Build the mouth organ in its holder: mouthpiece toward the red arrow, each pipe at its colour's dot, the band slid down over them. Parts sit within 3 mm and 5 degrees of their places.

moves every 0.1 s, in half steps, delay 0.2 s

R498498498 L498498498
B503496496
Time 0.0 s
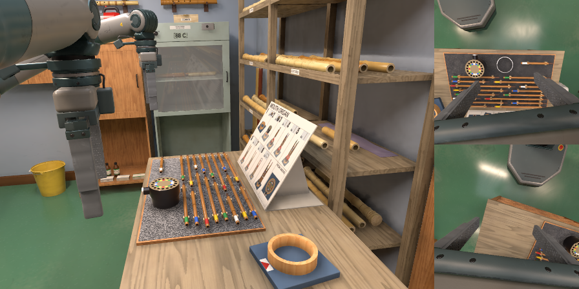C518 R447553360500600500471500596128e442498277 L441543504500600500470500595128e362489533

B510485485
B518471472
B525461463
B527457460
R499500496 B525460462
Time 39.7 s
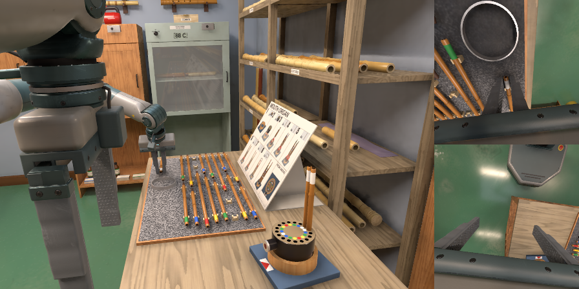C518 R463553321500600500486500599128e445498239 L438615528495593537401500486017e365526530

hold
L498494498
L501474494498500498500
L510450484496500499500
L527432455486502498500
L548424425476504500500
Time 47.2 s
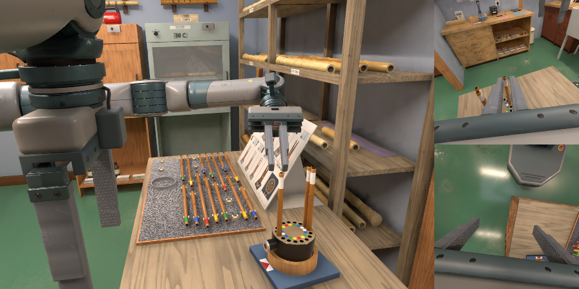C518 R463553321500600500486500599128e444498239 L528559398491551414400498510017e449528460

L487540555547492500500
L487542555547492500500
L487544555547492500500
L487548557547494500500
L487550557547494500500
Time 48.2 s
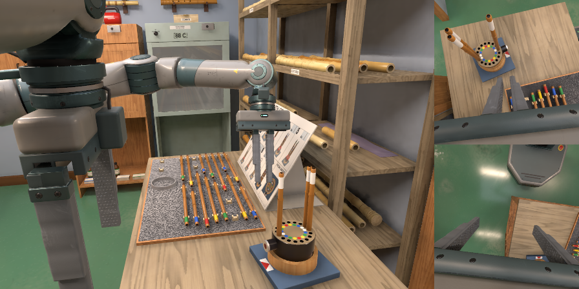C518 R463553321500600500486500599128e444498239 L524579421498594466400496495017e444513470

L487564557547492500500
L487566557547492500500
L487570555545494501500
L489572546536494500500
L493570530522496500500
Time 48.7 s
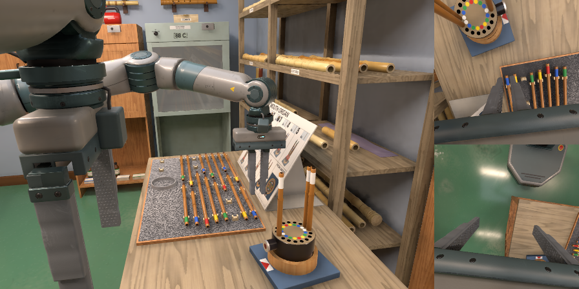C518 R463553321500600500486500599128e444498239 L522593434498600501401498489017e445511466

L494554513
L497530505504500499500
hold
hold
hold
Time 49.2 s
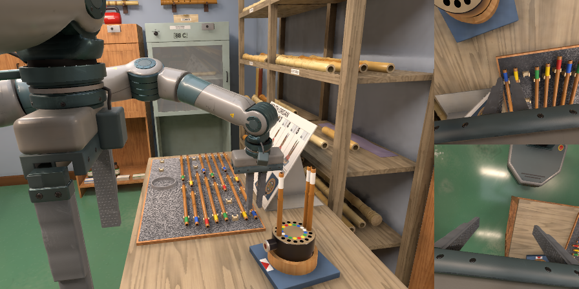C518 R463553321500600500486500599128e444498239 L521606440497599517401500486017e447516462

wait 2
L496498501
L496504501
L498514500
L500526500e508516485
L500530500
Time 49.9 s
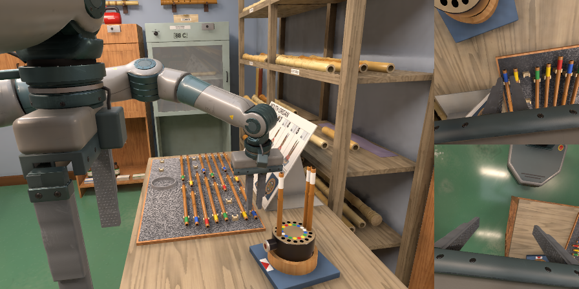C518 R463553321500600500486500599128e444498239 L521607440498598518401500486017e447516462

L500530500
L498526500
L498520500
hold
L498504500
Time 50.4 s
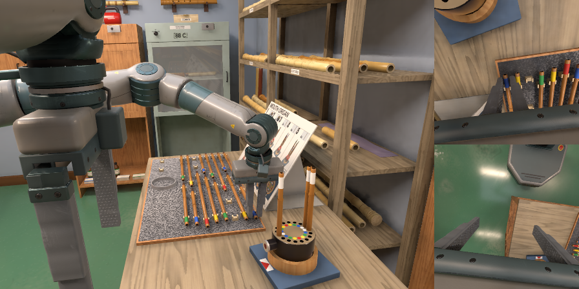C518 R463553321500600500486500599128e444498239 L521613439498598518401500486017e448519460

hold
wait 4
L498498502
L500498502
hold
hold
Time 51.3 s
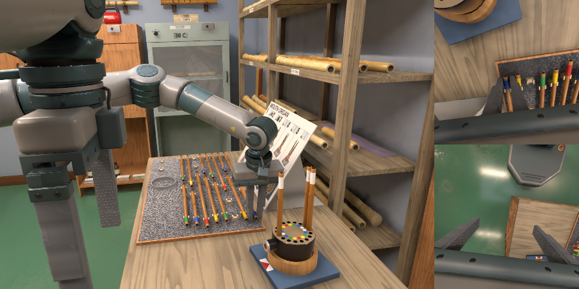C518 R463553321500600500486500599128e444498239 L521615439498598518401500486017e448520460

hold
L498498500500500500483
hold
hold
hold
L498494500
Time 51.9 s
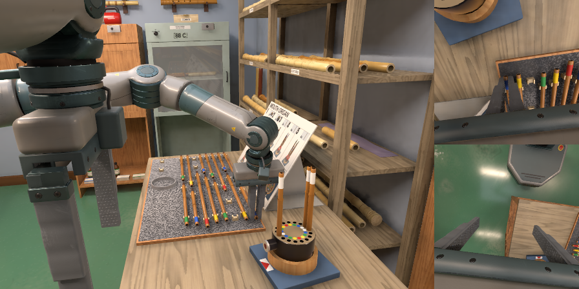C518 R463553321500600500486500599128e444498239 L522615439498598518401500486009e449521460

L498474500498500498500
L499448496494500499500
L502420488481500497500
L504402475469502497500
L507392468459502497500
L507390466455502495500
